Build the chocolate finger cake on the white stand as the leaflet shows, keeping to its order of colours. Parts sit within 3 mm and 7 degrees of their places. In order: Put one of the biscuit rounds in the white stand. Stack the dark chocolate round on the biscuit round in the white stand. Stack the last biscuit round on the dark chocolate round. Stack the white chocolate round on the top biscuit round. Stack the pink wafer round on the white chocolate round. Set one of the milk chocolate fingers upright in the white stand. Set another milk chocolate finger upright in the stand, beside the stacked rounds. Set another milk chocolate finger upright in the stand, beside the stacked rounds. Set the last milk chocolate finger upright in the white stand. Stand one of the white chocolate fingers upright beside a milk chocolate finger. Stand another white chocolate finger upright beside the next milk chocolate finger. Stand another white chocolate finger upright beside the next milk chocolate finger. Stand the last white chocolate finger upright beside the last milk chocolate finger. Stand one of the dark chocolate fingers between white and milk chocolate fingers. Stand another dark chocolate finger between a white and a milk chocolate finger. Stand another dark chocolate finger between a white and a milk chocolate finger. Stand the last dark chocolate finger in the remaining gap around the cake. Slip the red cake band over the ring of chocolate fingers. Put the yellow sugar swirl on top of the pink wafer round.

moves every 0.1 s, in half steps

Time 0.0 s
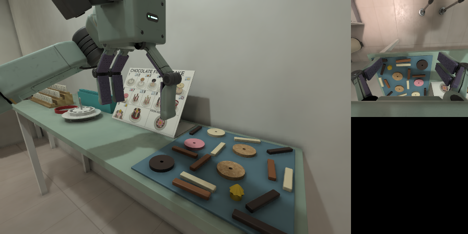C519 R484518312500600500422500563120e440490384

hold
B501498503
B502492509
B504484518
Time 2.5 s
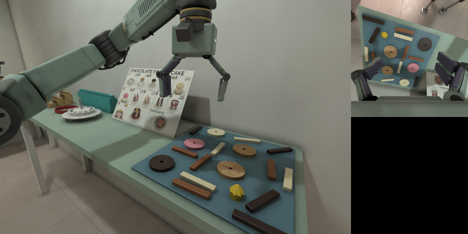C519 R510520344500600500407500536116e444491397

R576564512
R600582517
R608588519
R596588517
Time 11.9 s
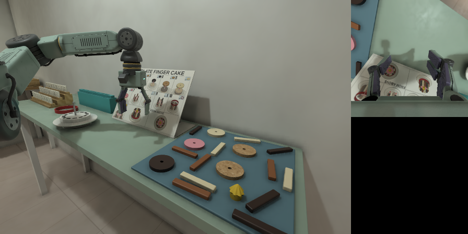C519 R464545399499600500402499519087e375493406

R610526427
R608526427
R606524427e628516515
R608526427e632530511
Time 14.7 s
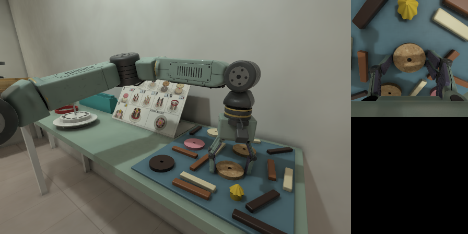C519 R539568347500600500402500519080e460506392

hold
hold
hold
hold
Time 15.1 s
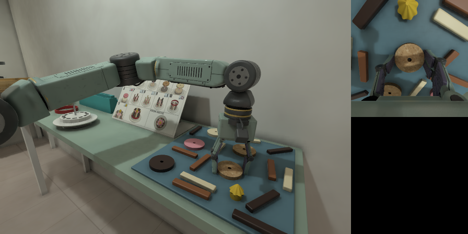C519 R539568347500600500402500519067e460506392

hold
hold
hold
R500488502
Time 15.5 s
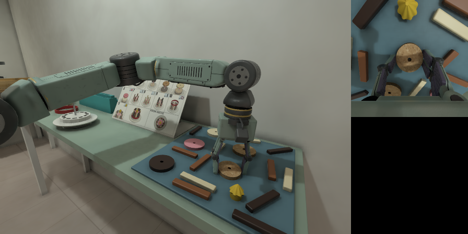C519 R539568347500600500402500519063e460506392

R494470506500500500496
R472436516
R446410530500498500500
R416392549
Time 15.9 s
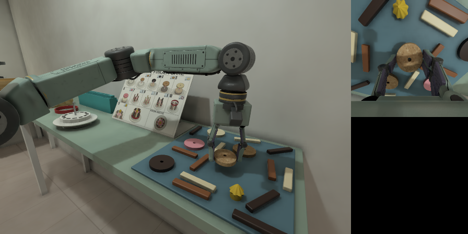C519 R533556350500600500402500518061e454500394

R396396559500496502500
R386418563500496502500
R386448563500496502496
R386474565500496502509
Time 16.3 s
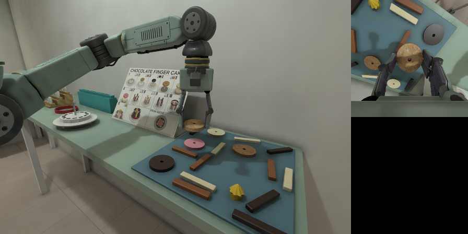C519 R511539363501600500401501516061e431491404

R384490565
R384500565498496502500
R384502565
R384502565500496504500
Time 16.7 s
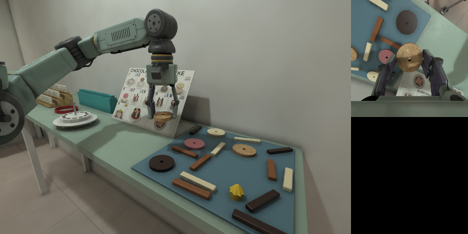C519 R488538376501600500401501513061e405494410

R386500563500496504500
R384500565500496502500
R382500567500496502500e370524481
R384500565500496502500e368502461
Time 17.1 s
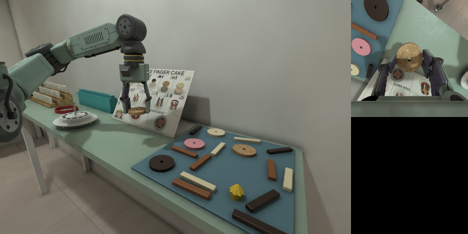C519 R467538388501600500401501511061e378499409

R386500563500496502507e376504453
R386500563e382494439
R388500565500496502500e394500437
R388500563500496502500e402490427
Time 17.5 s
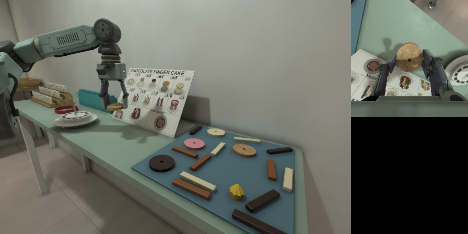C519 R441538403500600500400500508061e353499398

R384500565500496502500e408498425
R386500565500496502500e422498427
R386500565500496500509e436496428
R386500565500496502500e444502436
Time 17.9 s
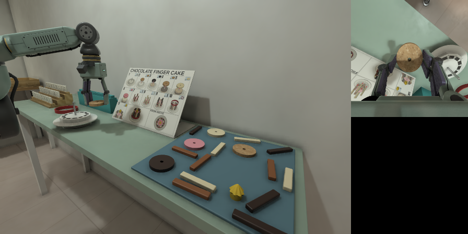C519 R420538415500600499400500506060e336499383

R386500563502496502500e458494440
R386500565502496502500e466490444
R386498565e472498456
R394498561500496502500e480510474
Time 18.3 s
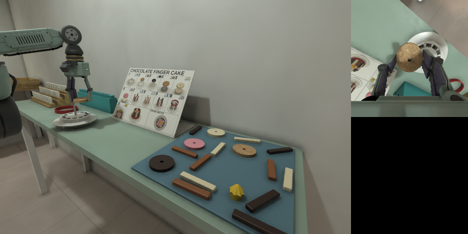C519 R394538430500600499400500503061e329499372

R408502553e486514484
R438506536e490512490
R464510520502498502507
R488508508
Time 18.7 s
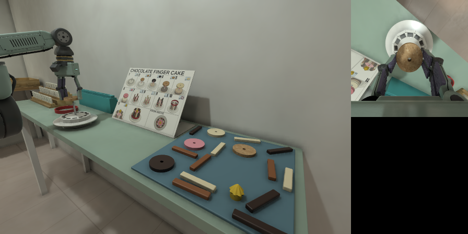C519 R380539438500600499400500502061e326501370

hold
hold
hold
R500498500500500500508
hold
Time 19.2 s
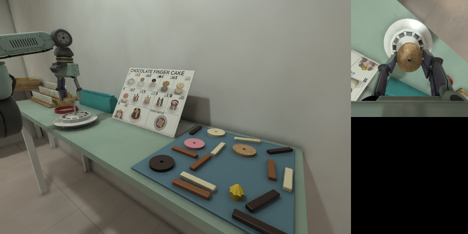C519 R379539438499600500400499501061e326501370

R500500500
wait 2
R504500500
R508502498
R508508498
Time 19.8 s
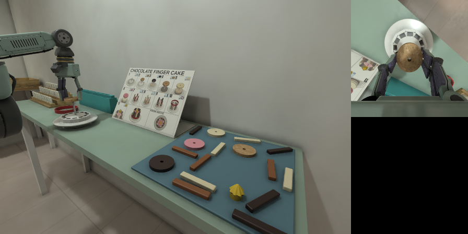C519 R381540438499600500400499501061e326501370

R504516498
R500526500
R498534500500500498500
R500544500
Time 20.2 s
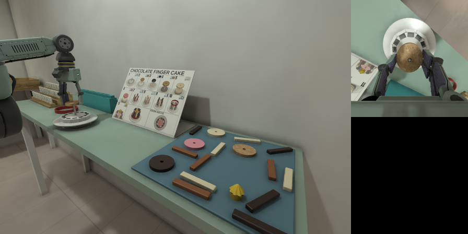C519 R381546438500600499400500501061e326504370

R500548500
R500548500
R500542500
R500534500
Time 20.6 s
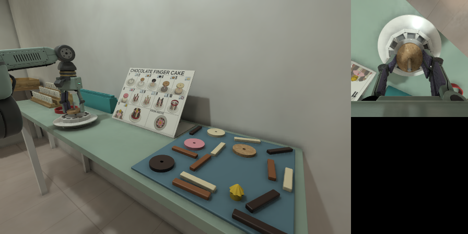C519 R381555438500600499400500501061e324509370

R500526500
R500516500
hold
hold
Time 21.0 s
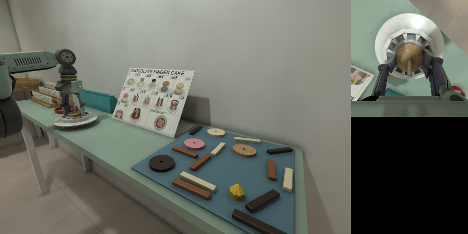C519 R381558438500600500400500501061e324511370

R500502500500500500524
hold
hold
hold
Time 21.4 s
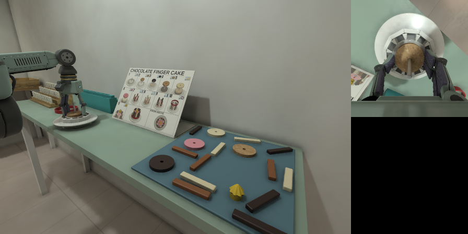C519 R381558438500600500400500501071e324511370

hold
hold
R500498500
R500486500
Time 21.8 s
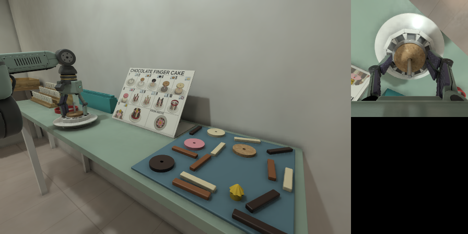C519 R381558438500600500400500501085e324511370

R502468498
R514438490
R528412480500500500503
R558410458
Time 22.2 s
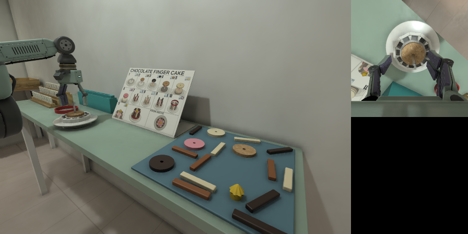C519 R383546436500600500400500501086e325505370

R582428439e522446506
R600464425e522456510
R604498423e522470516
R604520423
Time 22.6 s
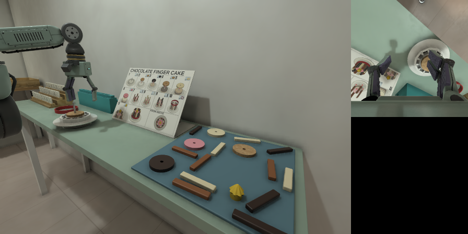C519 R405538420499600500400499501088e330496372

R605528419
R605530419
R607532419e546492556
R605532421e558502570
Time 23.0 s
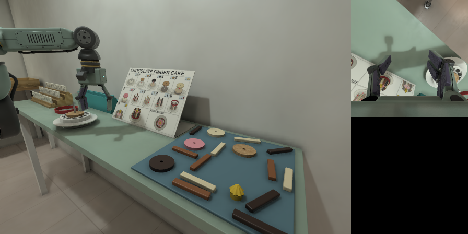C519 R423543406499600500400499501088e337492380

R607532419e573516584
R605532421e587516585
R605532421e601516585
R605532421e615512579
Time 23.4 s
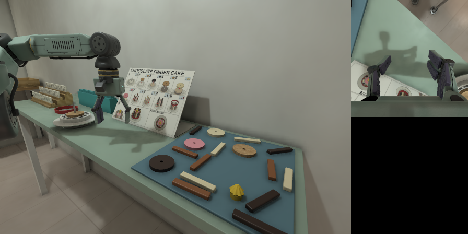C519 R448550387499600500400499501088e356494397

R605530421e628518573
R605530421e640518563
R603530421e646512547
R605532419e656522537
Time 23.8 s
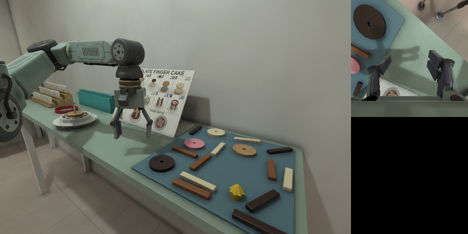C519 R466556373499600500400499501088e384496410

R605532421e654520521
R598530427e640508503
R588528433
R562520452
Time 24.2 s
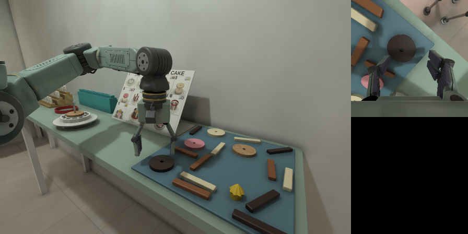C519 R486562357499600500400499501088e414498411

R536512474
R514506492
R504504498
hold
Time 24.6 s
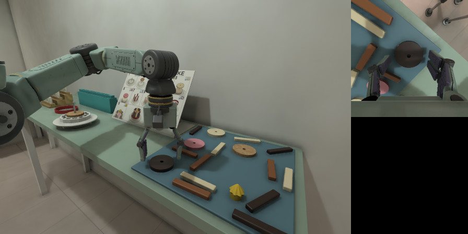C519 R491563354500600500400500501088e420498410

hold
R502510498
R502518498
R502524498
R500522498
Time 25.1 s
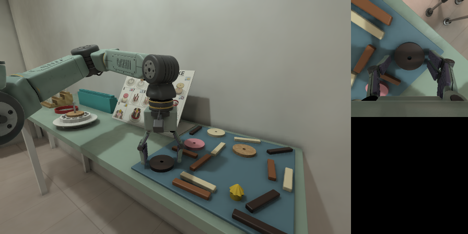C519 R491566354500600500400500501088e421499410

R500514500
hold
hold
R500500500500500500483
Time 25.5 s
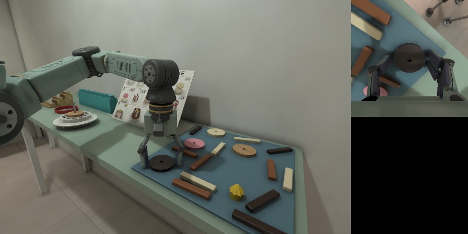C519 R491568354500600500400500501088e421500411

hold
hold
hold
hold
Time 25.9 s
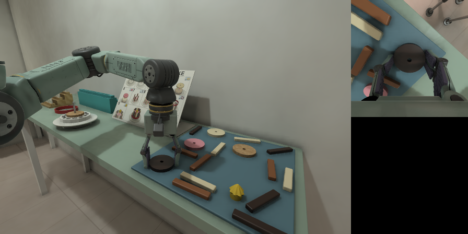C519 R491568354500600500400500501073e421500411

R500500500500500500496
hold
hold
R500500500500500500496
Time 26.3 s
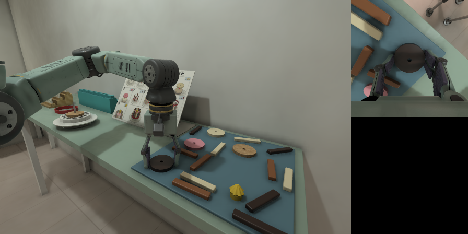C519 R491568354500600500400500501071e421500411

R500500500500500500509
R500500500500500500490
hold
hold
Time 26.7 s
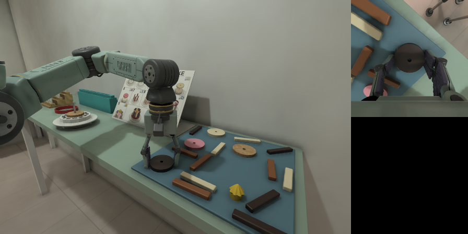C519 R491568354500600500400500501070e421500411

hold
R500500500500500500505
hold
hold
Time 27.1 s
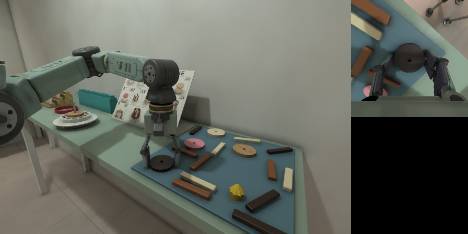C519 R491568354500600500400500501075e421500411

R500500500500500500496
R496494502
R488480508
R468452526
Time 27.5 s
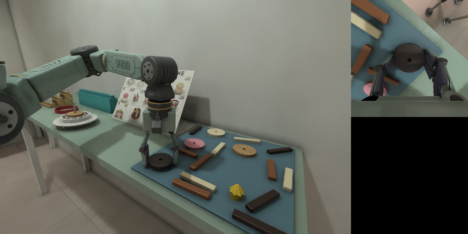C519 R489565355500600500400500501072e419499411

R438420548500498500500
R414398565500496500500
R400394573500494500500
R396410577
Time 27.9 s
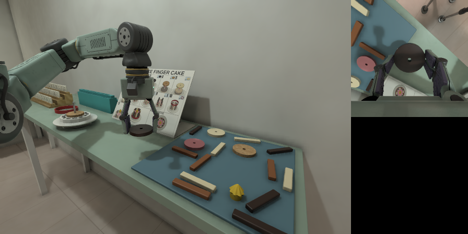C519 R471545368501600500400501498072e395495411

R393440581500496502500
R393470581500496504500
R393490579500494502500e368520457
R395498579500494502500e370506441
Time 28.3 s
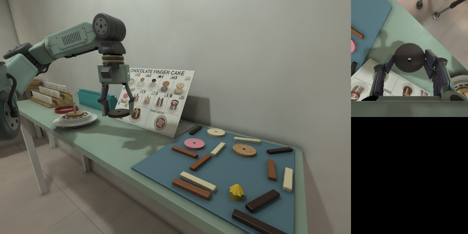C519 R453539383501600499400501496072e367500406

R391500581500494502500e378498427
R393500581500496502500e389492419
R395500581502496502500e405494419
R393500581502494502500e419492419
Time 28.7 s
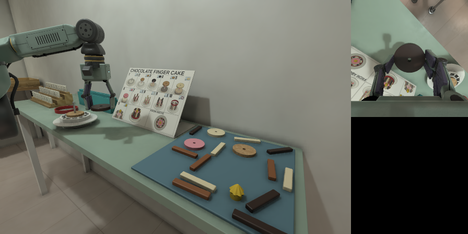C519 R428539402501600500400501492072e343500390

R393500579e434498426
R393500581500494502500e448488428
R393500581e458490436
R395500581502494502500e468502454
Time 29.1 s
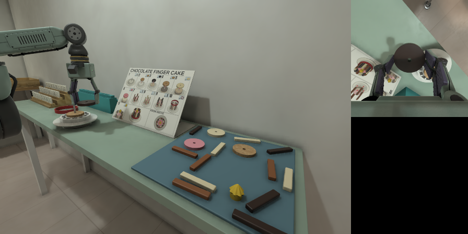C519 R408539417500600499401500488072e331499375

R395500581e476510468
R399500579502496502500e486488468
R404502573502494502500e492486476
R424500556e496496490
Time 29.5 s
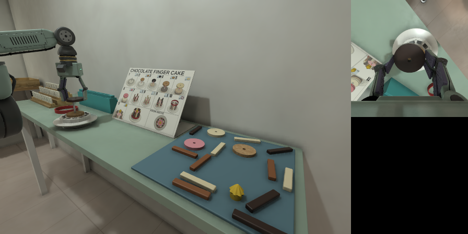C519 R385539434500600499401500484072e327498369

R452504536e496506498
R478504520e500502500
hold
hold
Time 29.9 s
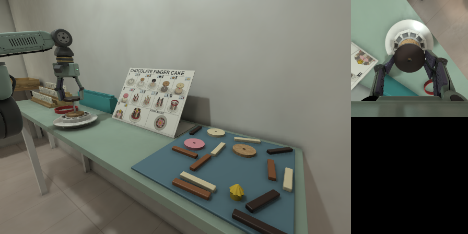C519 R381539438500600500401500484072e326499368

hold
R500500500
hold
R500500502
R502504502
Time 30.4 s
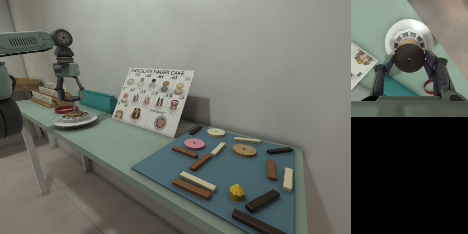C519 R381539438500600500401500484072e327499368

R502512502
R500522500
R500534500
R500544500
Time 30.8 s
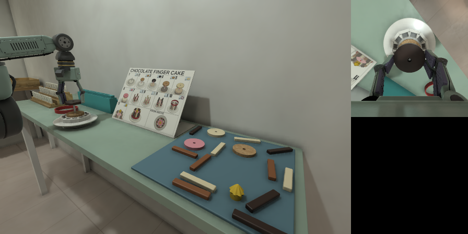C519 R381545438500600500401500484072e326501369

R500550500
R500546500
R500538500
R500528498
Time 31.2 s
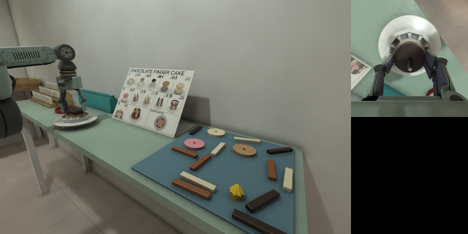C519 R381553438500600500401500484072e324506369

R500514500
R500506500
hold
hold
R500500500498500500513
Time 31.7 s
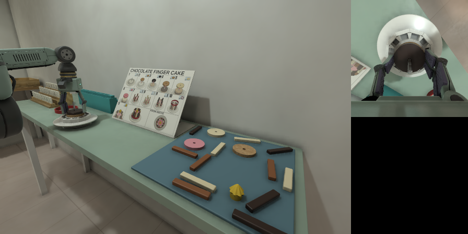C519 R381555438500600500401500484072e324507369

hold
hold
hold
hold
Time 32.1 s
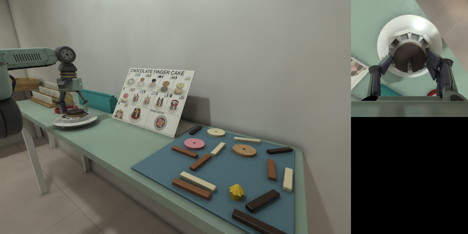C519 R381555438500600499401500484085e324507369

hold
R500494500
R500482500
R508456496
R520424492
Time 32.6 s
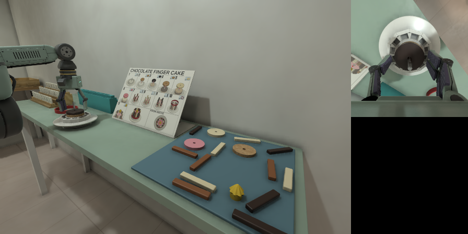C519 R381551438500600499401500484085e325505369

R548414482500500500503
R582426471
R606456461
R620486457e540464538
